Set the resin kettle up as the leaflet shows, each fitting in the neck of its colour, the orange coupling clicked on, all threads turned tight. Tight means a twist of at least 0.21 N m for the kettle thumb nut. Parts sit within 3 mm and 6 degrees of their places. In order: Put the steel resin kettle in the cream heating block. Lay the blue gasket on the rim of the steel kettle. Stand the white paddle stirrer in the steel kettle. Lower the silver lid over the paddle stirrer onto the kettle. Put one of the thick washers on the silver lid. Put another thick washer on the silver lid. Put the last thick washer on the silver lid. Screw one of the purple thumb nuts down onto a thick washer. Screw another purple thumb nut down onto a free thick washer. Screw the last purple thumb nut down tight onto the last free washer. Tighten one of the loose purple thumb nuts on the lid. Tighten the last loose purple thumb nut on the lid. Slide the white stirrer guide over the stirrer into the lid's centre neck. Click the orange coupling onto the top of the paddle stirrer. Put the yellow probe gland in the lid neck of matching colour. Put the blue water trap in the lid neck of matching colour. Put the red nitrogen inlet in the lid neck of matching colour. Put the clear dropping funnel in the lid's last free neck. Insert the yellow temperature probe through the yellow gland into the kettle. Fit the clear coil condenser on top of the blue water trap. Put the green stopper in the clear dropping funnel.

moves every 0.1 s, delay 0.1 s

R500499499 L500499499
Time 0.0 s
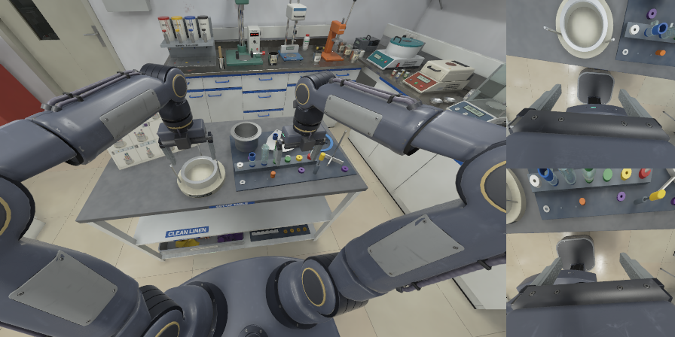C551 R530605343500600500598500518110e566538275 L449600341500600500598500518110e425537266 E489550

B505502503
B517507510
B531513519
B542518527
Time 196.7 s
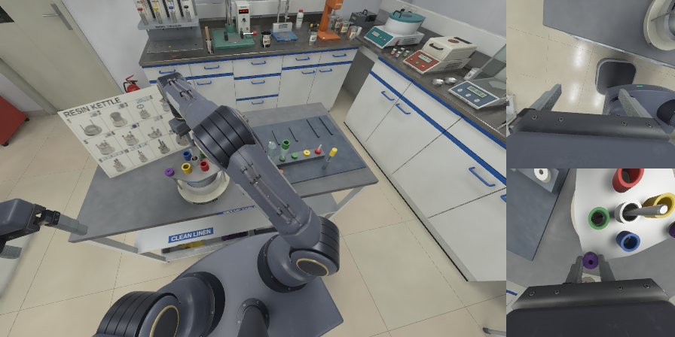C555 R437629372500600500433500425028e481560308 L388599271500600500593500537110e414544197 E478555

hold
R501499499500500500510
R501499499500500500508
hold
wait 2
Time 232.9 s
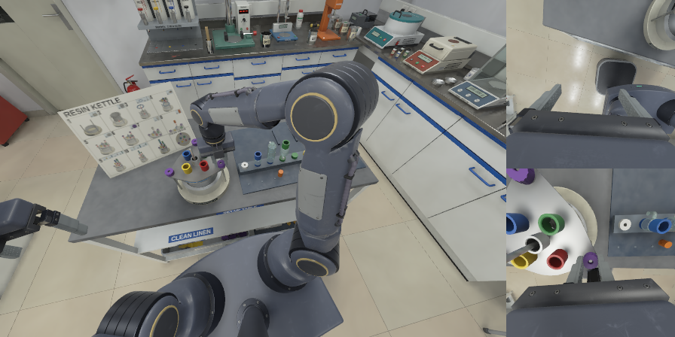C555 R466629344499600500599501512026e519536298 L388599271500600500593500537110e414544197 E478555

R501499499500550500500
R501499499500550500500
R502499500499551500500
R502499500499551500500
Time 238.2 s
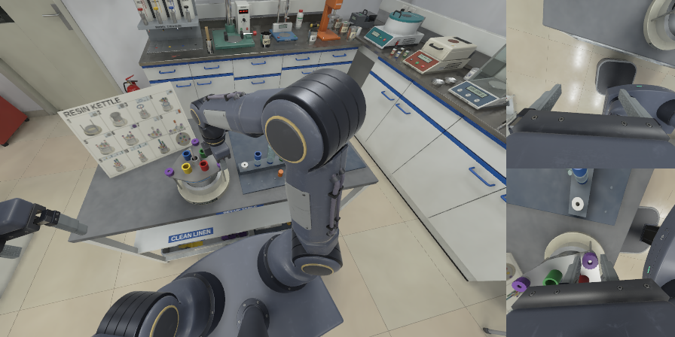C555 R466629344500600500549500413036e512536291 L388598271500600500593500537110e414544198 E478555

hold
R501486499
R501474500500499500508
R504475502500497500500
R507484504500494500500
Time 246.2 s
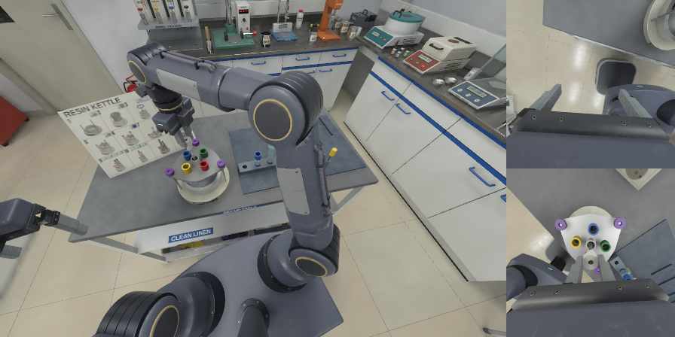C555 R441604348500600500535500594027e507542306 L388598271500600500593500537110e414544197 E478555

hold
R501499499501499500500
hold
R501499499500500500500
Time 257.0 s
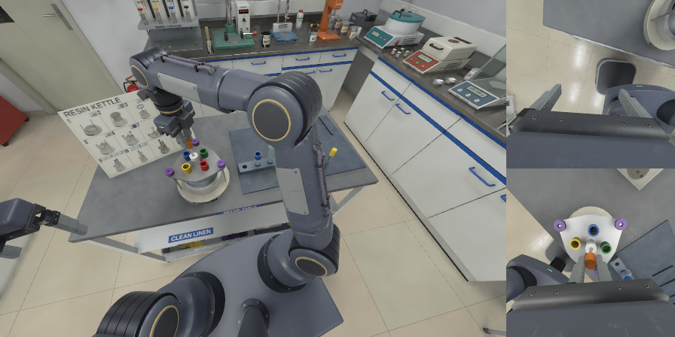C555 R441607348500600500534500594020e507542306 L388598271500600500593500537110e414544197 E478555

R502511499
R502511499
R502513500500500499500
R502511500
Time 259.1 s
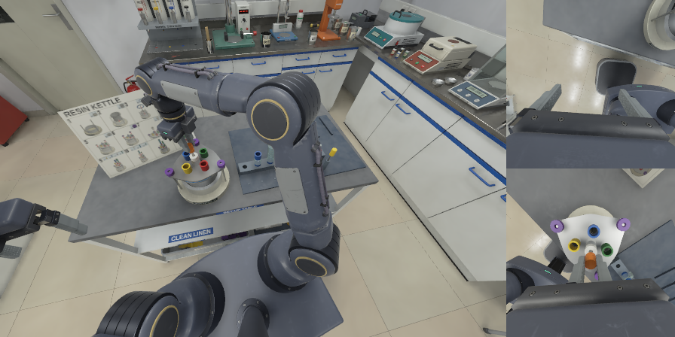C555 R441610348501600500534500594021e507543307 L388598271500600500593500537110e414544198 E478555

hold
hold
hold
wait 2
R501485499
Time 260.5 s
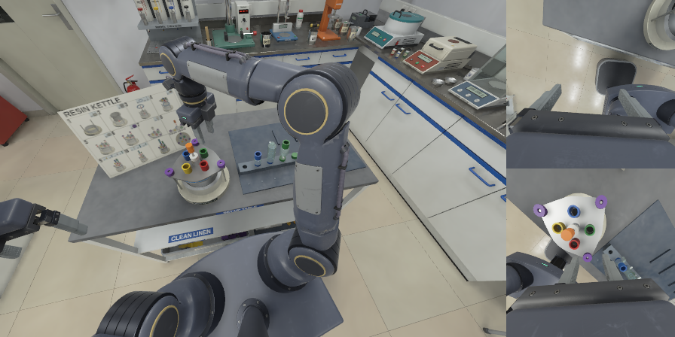C555 R462604354500600500546500589044e522538304 L388598271500600500593500537110e414544197 E478555

R552513514500509500500
R550512514500509500500
R550512513500510500500
R552513513500510499500
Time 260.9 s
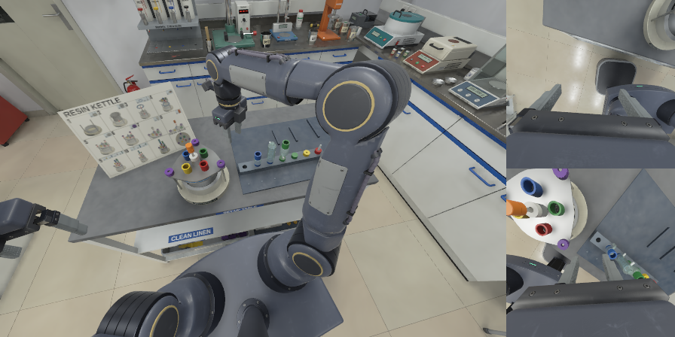C555 R484610360499600500559501581044e534536301 L388598271500600500593500537110e414544198 E478555

R551513513500509499500
R550512513500509500500
R551512513500509500500
R550512514501509500500
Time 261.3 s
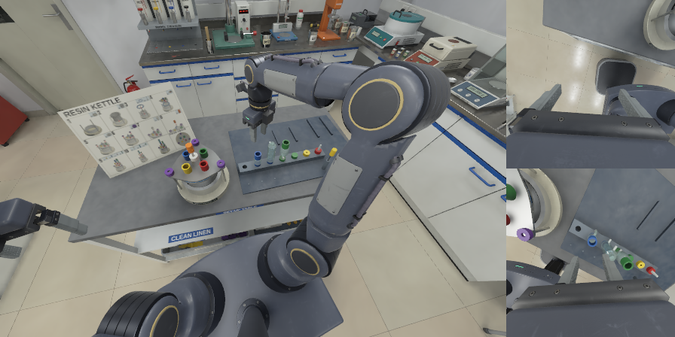C555 R506615366500600500569501572044e543536300 L388598271500600500593500537110e414544197 E478555

R550513513501509500500
R551513514500510500500
R549513513500509500500e503502503
R550514513500510500500
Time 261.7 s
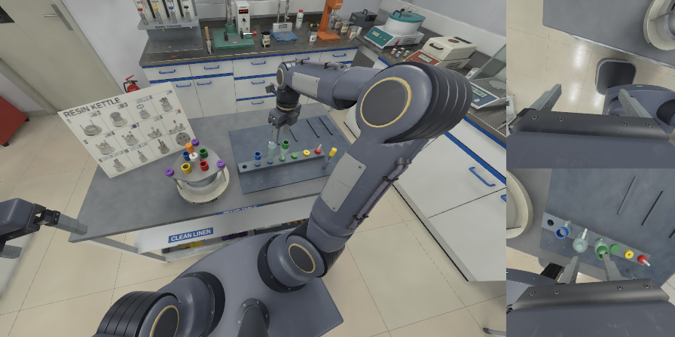C555 R527621372499600500579501562044e546537300 L388598271500600500593500537110e414544197 E478555

R550515513501511499500
R546522513501509499500
R541530511500506500500
R536538509500505500500
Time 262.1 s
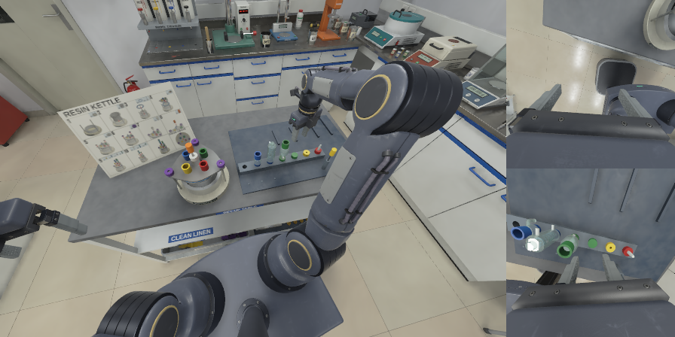C555 R547631377499600500586501551044e547539306 L388598271500600500593500537110e414544197 E478555

R530540508501505500500
R523535506501505500500
R519528504500504500500
R510514502
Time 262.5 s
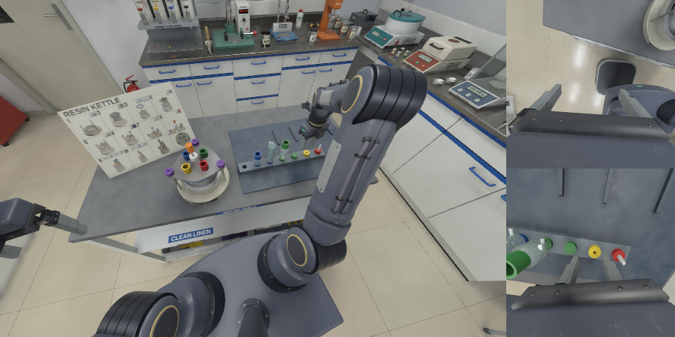C555 R558647380499600500589501545044e547545316 L388598271500600500593500537110e414544197 E478555

hold
R500499499
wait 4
R499499499
hold
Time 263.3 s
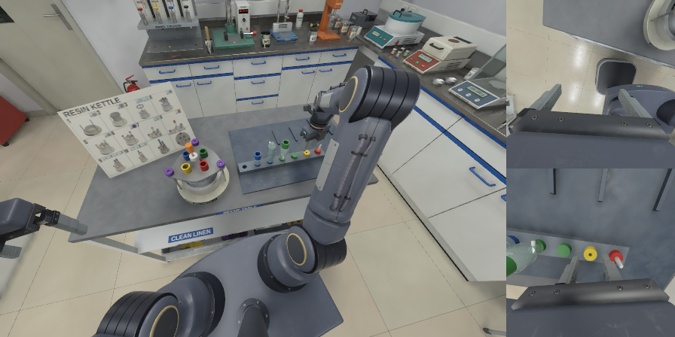C555 R558648380499600500589501545044e547545316 L388598271500600500593500537110e414544197 E478555

hold
hold
R501510498500501499500
R501520497
R501523497
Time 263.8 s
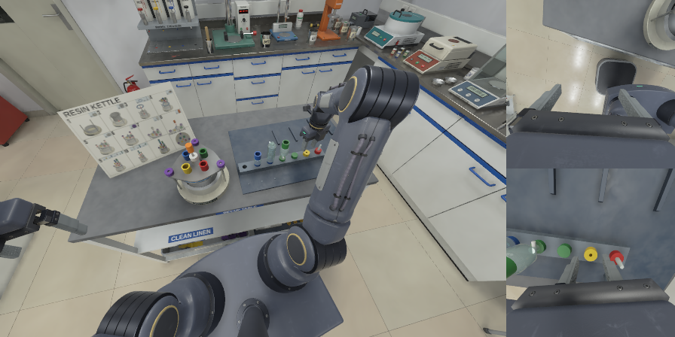C555 R558651380500600500590500544044e547546318 L388598271500600500593500537110e414544197 E478555

R500519499
R500512499
hold
hold
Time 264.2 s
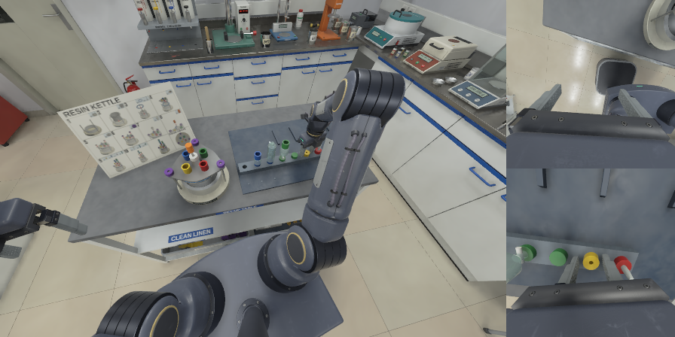C555 R558658379500600500590500544044e547548321 L388598271500600500593500537110e414544197 E478555

R500499499501500500460
R500499499501500500460
R500499499500500500460
hold
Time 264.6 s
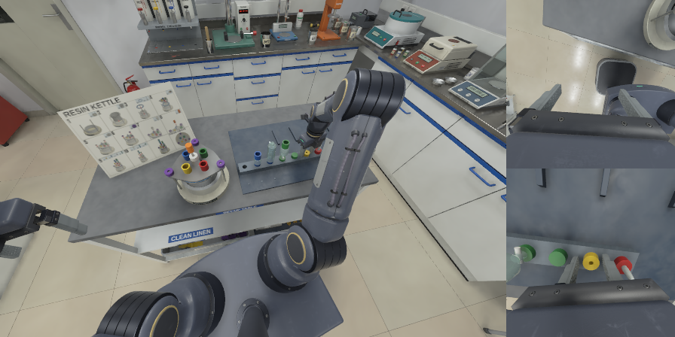C555 R558658379500600500590500544040e547548321 L388598271500600500593500537110e414544197 E478555

R501499499500500500467
hold
R500499499
hold
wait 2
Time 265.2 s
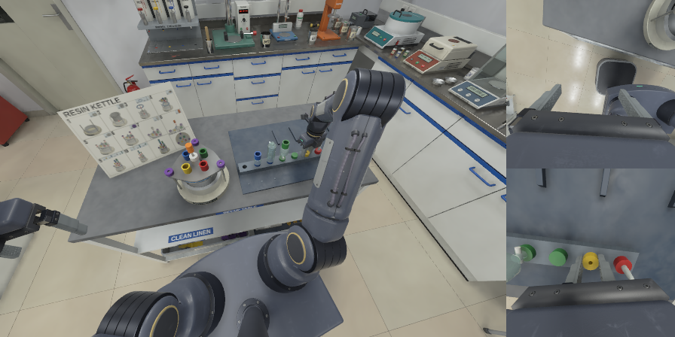C555 R558658379500600500590500544028e547548321 L388598271500600500593500537110e414544197 E478555

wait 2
R500487499
R500474499
R499467498
R496466497500499500500
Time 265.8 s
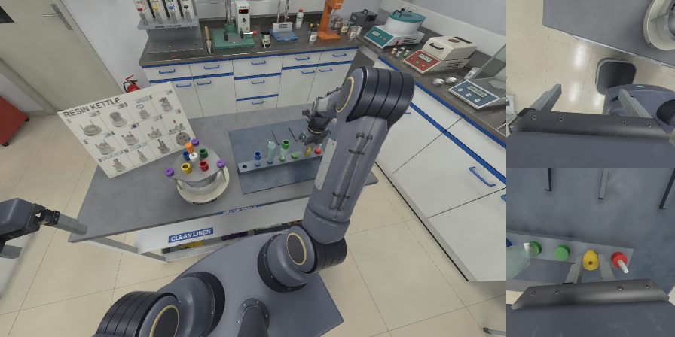C555 R558649379500600501590500544028e547545316 L388598271500600500593500537110e414544197 E478555

R487465495500496500500
R478461492500493500500
R471458489500490500500
R468459487499490500500
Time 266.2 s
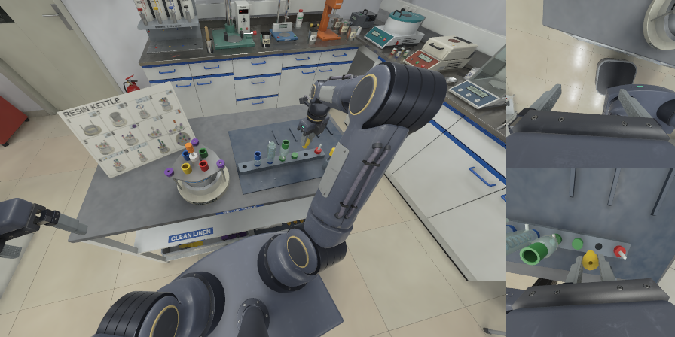C555 R550632377500600501585499553028e548539306 L388598271500600500593500537110e414544197 E478555

R463460486499490500500
R460464486500490500500
R458474485500488500500
R455481484500484500500
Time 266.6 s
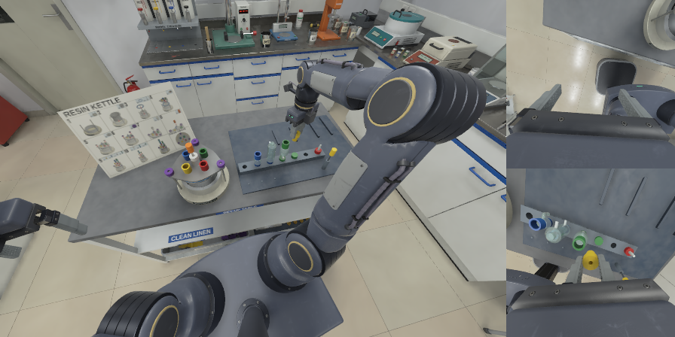C555 R533618371501600501576499565028e549536297 L388598271500600500593500537110e414544198 E478555

R452485483500482500500
R449485482500483501500
R449486482499484501500
R450487482499484500500
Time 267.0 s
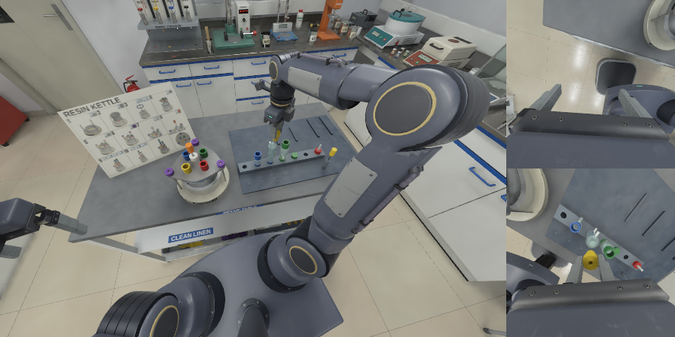C555 R511611364500600501556499583027e547536296 L388598271500600500593500537110e414544198 E478555

R449487482500484500500
R449486482500485501500
R450486481500484501500e479499503
R449486481500484500500
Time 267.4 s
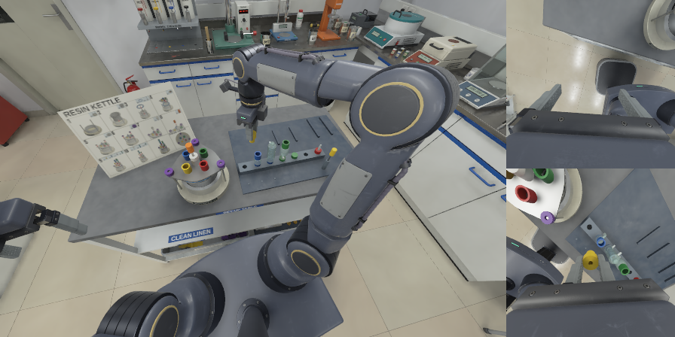C555 R489605356500600501535499594027e540535298 L388598271500600500593500537110e414544197 E478555

R449486482500484500500
R450486482500484500500
R450486482500484501500
R450487482500484501500
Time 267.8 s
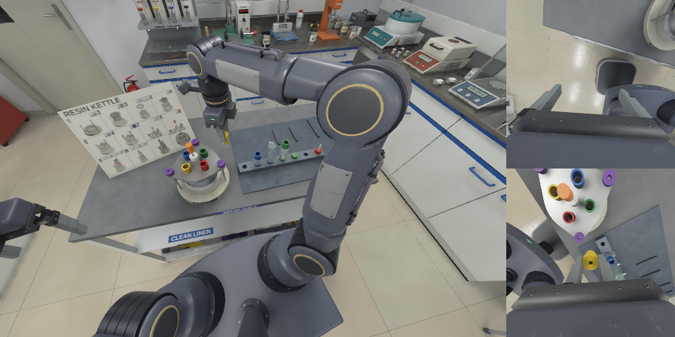C555 R466599349500600501511499599027e528536301 L388598271500600500593500537110e414544197 E478555

R454488483500484500500
R459490485500485500500
R461494486500487501500
R461502486500489501500
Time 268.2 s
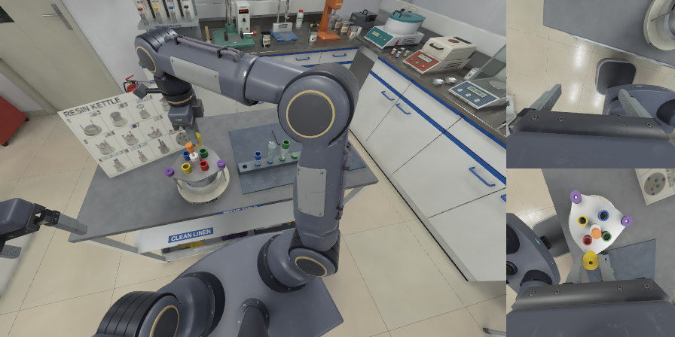C555 R447595343500600501489499599027e515539303 L388598271500600500593500537110e414544197 E478555

R466518487500490500500
R470533489500491500500
R477537491500493501500
R485530494500495501500
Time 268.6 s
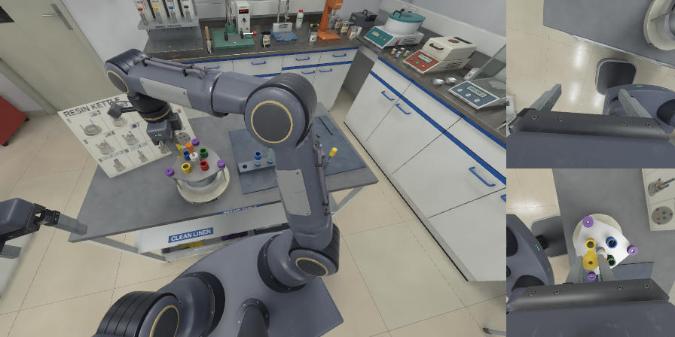C555 R433607338501600500476500597027e504543305 L388598271500600500593500537110e415544197 E478555

R493516496
hold
hold
hold
hold
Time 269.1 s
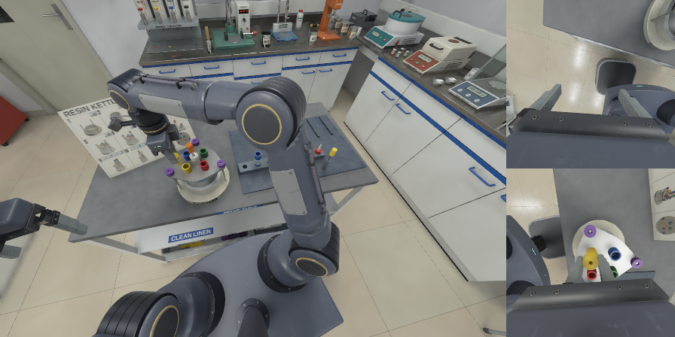C555 R431611337500600500474500596027e503544306 L388598271500600500593500537110e414544197 E478555

hold
R502500500
R503499500
hold
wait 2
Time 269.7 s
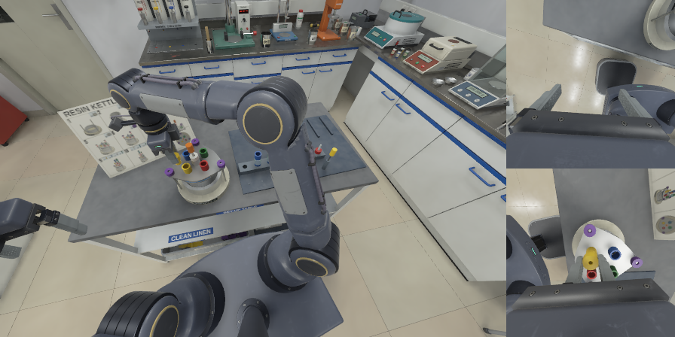C555 R431611338500600500474500597027e503544306 L388598271500600500593500537110e414544197 E478555

R508506502
R514513504
R512514503
R506511501
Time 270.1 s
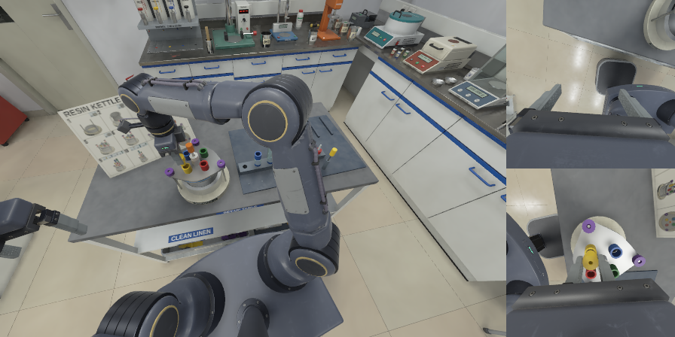C555 R435616339500600500474500597027e505544307 L388598271500600500593500537110e414544197 E478555

R503513500
R502515499
R501515499
R501513499
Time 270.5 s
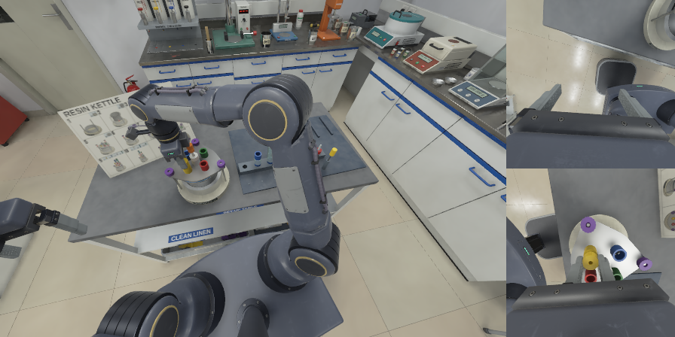C555 R435622339500600500474500597027e505544308 L388598271500600500593500537110e414544198 E478555

R502508500
hold
hold
R502501500500499500513
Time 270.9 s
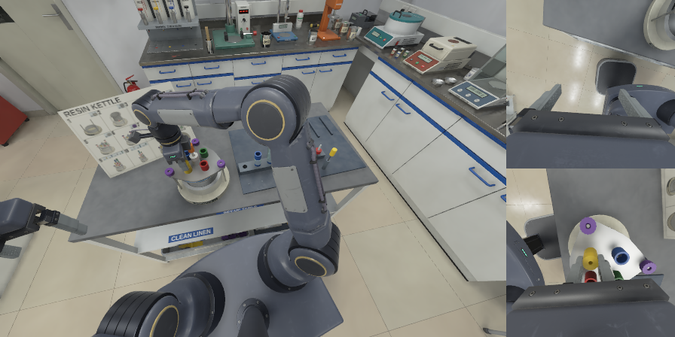C555 R435624339500600500474500597027e504545308 L388598271500600500593500537110e414544198 E478555

hold
hold
hold
R501499499
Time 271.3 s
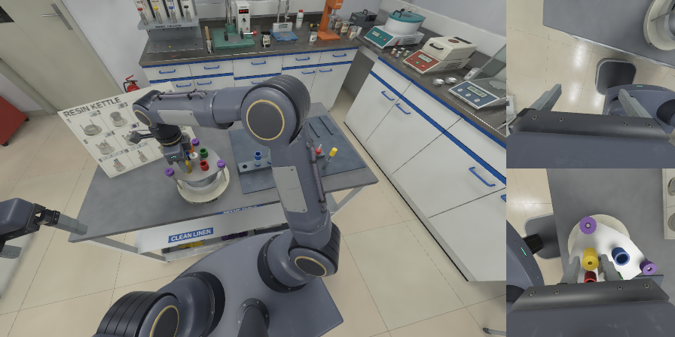C555 R435624339500600500473500596040e504545308 L388598271500600500593500537110e414544198 E478555

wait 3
R501485499
R501470499
R502456499
R503451499500501500504
